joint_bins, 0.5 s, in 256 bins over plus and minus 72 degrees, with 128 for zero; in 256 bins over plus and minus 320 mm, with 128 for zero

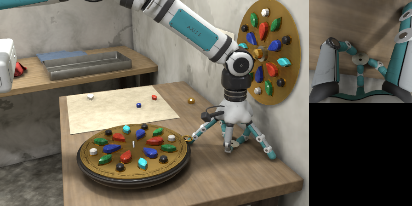R joints 19 73 54 0 53 -65, 723 -222 -3, 0 0 -100, 69 72 1, 40, tips 0 -28 132, 113 -37 129, 16 22 133, -16 22 133, -113 -36 129. Torso joints 748. Base. Camera 258 -916 470, 30 88 -38, 94 -33 -3

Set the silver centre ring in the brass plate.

128 125 131 128 129 128 33 128 130 127 126 129 130 127 127 127 129 127 127 131 129 130 128 128 128 128
